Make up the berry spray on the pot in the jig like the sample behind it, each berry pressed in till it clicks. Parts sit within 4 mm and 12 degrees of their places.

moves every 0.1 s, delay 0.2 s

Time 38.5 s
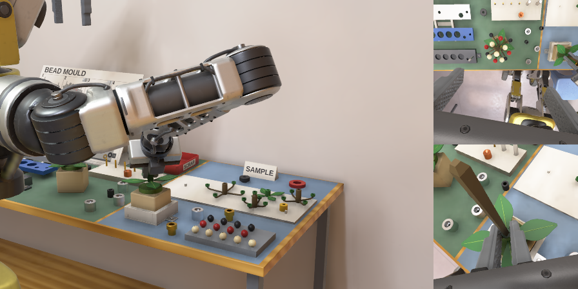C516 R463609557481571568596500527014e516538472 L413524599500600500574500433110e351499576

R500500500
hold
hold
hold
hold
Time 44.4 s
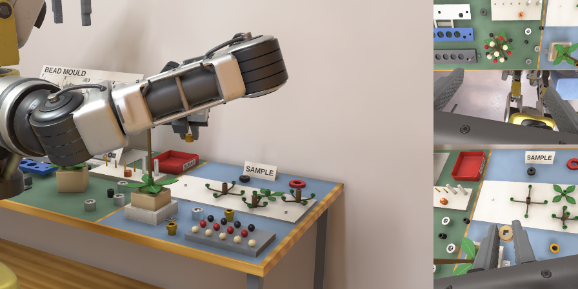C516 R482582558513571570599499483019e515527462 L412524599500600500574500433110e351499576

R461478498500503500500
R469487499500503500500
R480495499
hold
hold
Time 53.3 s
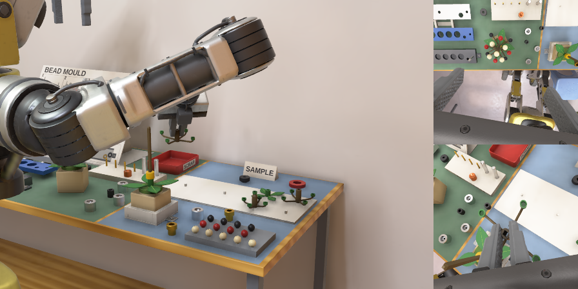C516 R474581566483579559596500527010e511521469 L412524599500600500574500433110e351499576

R475476482500500500509
R480486487500500500490
R489494493
hold
hold
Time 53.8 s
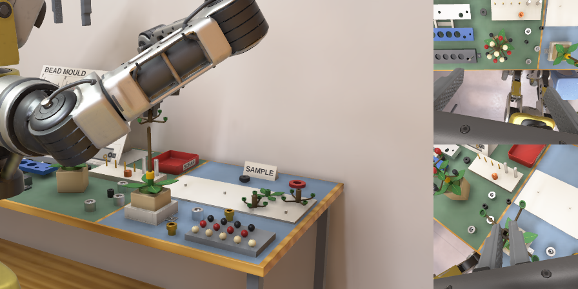C516 R463570558484579559596500527010e508513464 L412524599500600500574500433110e351499576

hold
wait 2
R500504500500499500500
R500507500
R500508500
R500508500
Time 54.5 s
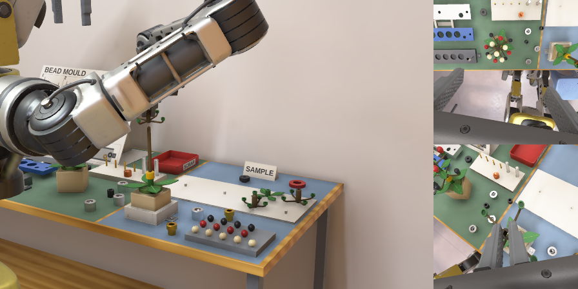C516 R463572558483579559596500528009e509514465 L412524599500600500574500433110e351499576

R500508500
R500507500
R500505500
R500504500499500501500
R500504500499500501497
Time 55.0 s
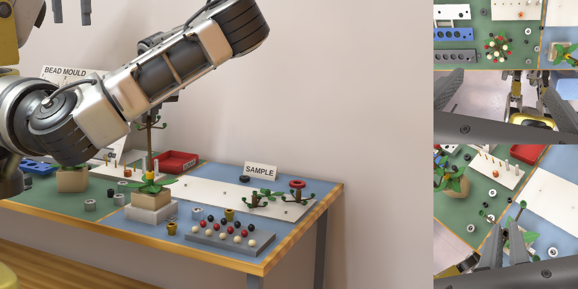C516 R463575557483578560596500528011e509515465 L412524599500600500574500433110e351499576

hold
hold
R500499500500500500507
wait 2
R500500500500500500505
hold
R500503500
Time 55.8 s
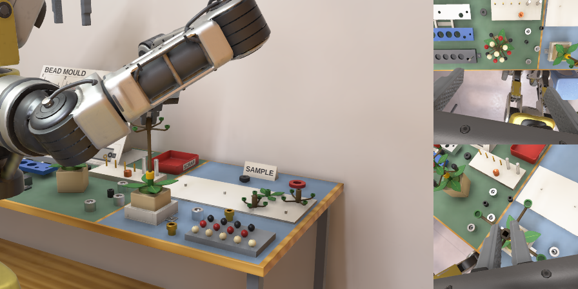C516 R463575557482579559596501528013e509515465 L412524599500600500574500433110e351499576

R500514500
R500527500
R500534500
R500536500e502511512
R500535500e501511513
R500533500
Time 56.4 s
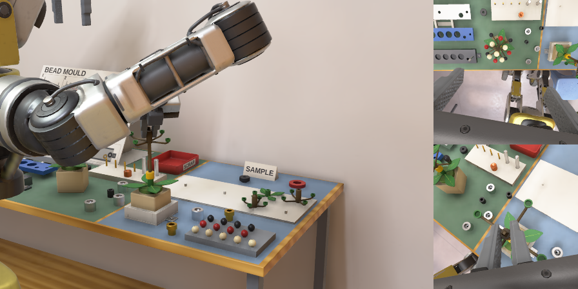C516 R463587558482579559596501528013e511520470 L412524599500600500574500433110e351499576

R500525500
R500517500500500500517
R500508500
hold
hold
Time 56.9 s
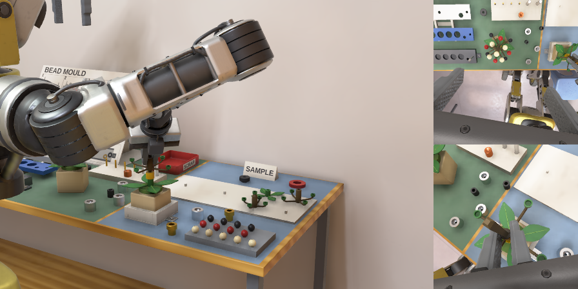C516 R462601558482579559596501528030e512526474 L412524599500600500574500433110e351499576

hold
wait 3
R504487490
R507476481499499499496
R510480480498493496500
R512492486497487494500e499489482
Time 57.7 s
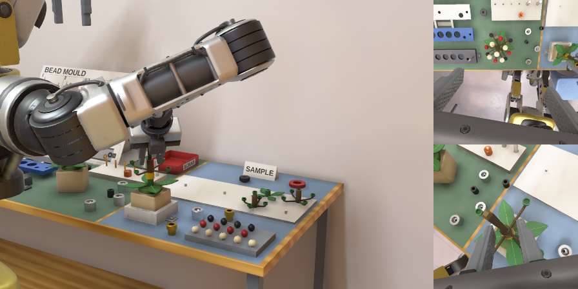C516 R464595554482579559596500529028e512523468 L412524599500600500574500433110e351499576

R513501492496484494500e501498490
R512505495496483493500
R512507495496483493500
R512507495496482493500
R512507495496482493500
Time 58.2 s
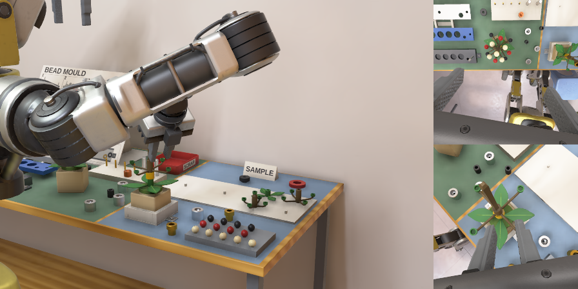C516 R471595549477585548584492554026e514523462 L412524599500600500574500433110e351499576

R512507495496483492500
R512507495497483492500
R513507495497483493500
R514507495496483493500
R513507495496483492500
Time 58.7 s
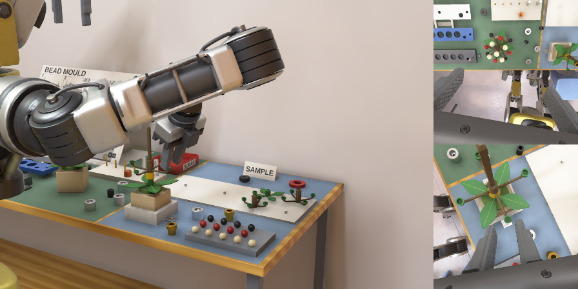C516 R477599546476591534561487578026e516528463 L412524599500600500574500433110e351499576

R513506496496483492500e499500507
R513506495496484493500e498499507
R513507495496484493500
R514507495496483492500
R514506496496483492500
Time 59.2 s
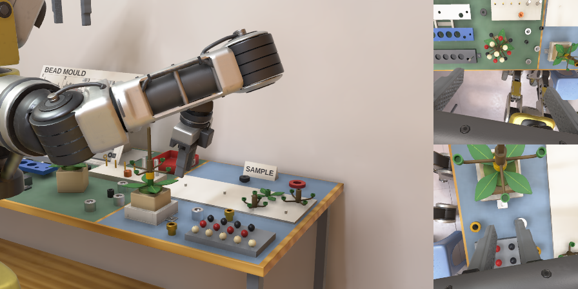C516 R484602543480596520533487594026e515529466 L412524599500600500574500433110e351499576

R514506496496483493500
R514506495496484493500
R514507495496484493500
R514507496496483493500
R514508496497483493500
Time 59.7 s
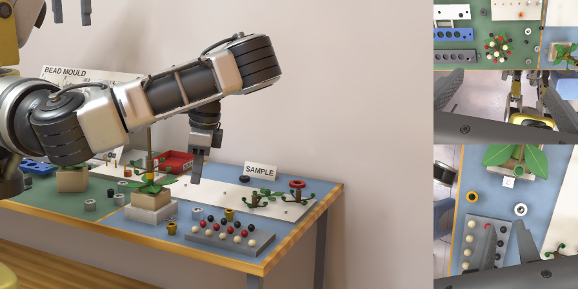C516 R492606541489599508500492600026e515530469 L412524599500600500574500433110e351499576

R514515496497484493500
R513525496497485493500
R508537498498491495500e499511512
R504543499499496498500
R501537500
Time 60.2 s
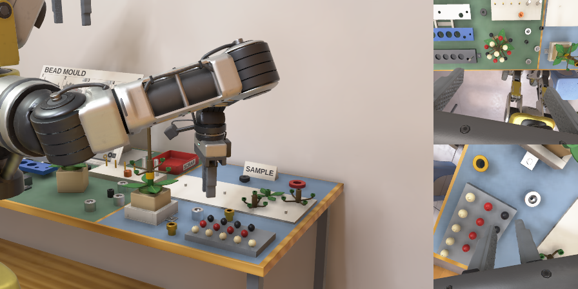C516 R498617539499600500473499596026e515534474 L412524599500600500574500433110e351499576

R500525500
R500512500
hold
hold
hold
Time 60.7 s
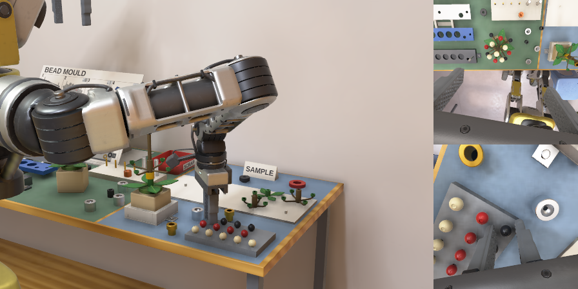C516 R499629539500600500472500596026e515540477 L412524599500600500574500433110e351499576

hold
R500500500500500500486
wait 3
R500491500
R499475501
R495462505
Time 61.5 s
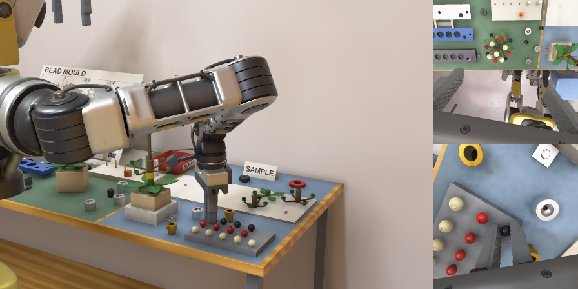C516 R499628538500600500472500596014e515539476 L412524599500600500574500433110e351499576

R488456511
R480458519
R472466527e483482525
R468472531
R466475533
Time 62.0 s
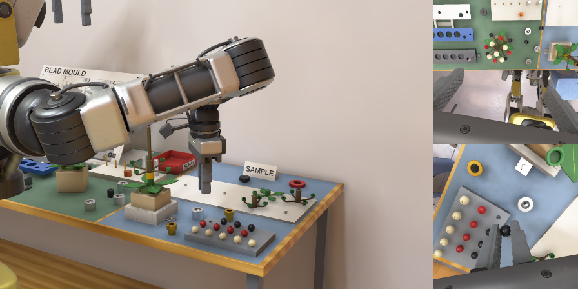C516 R492608545500600500472500596014e510529480 L412524599500600500574500433110e351499576

R466475533
R465476533
R469484529500500500493
R477497522
R487505513
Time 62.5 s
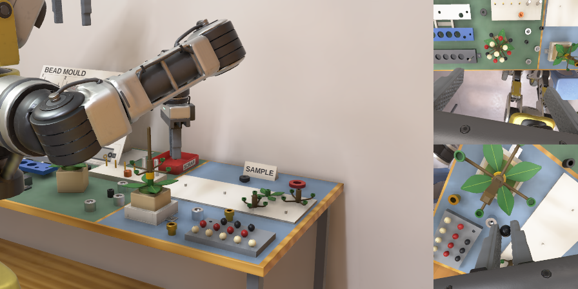C516 R474595562500600500472500596014e497526497 L412524599500600500574500433110e351499576

R495504505
hold
hold
hold
hold
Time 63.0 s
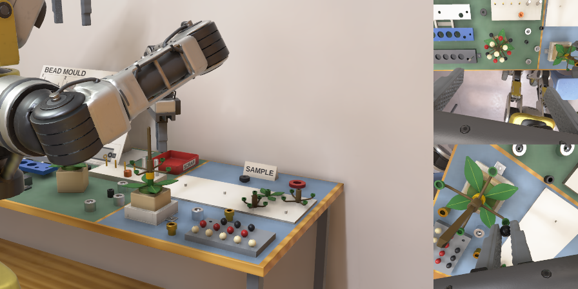C516 R469596567500600500472500596014e495527501 L412524599500600500574500433110e351499576

R501501500
R502503501
R501511501
R500518500e500505502
R500515499
hold
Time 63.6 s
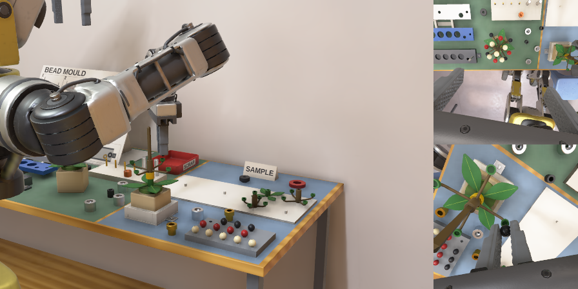C516 R470600567500600500472500596014e495529501 L412524599500600500574500433110e351499576

hold
hold
hold
hold
hold
